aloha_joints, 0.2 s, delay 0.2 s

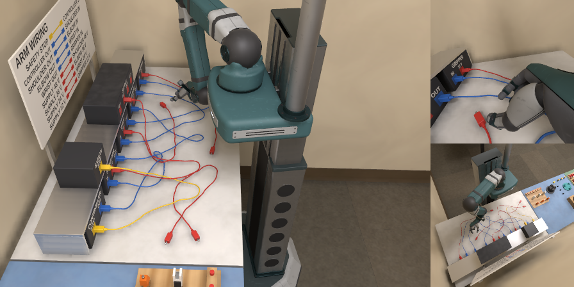R joints 69 76 128 -85 64, 244 -388 867, 71 -34 -62, -43 -90 0, 18, tips 15 24 124, 15 70 126, 6 44 74. Torso joints 795. Base. Camera 281 994 1814, -11 -74 -66, -99 14 1
[1.213, 1.331, 2.238, -1.483, 1.124, 0.19, 0.015, 0.024, 0.124, 0.015, 0.070, 0.126, 0.006, 0.044, 0.074, 0.795, 0.000, 0.000, 0.000]

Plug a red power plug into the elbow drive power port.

[1.140, 1.372, 2.099, -1.352, 1.088, 0.23, 0.015, 0.021, 0.124, 0.015, 0.072, 0.126, 0.006, 0.043, 0.074, 0.795, 0.000, 0.000, 0.000]
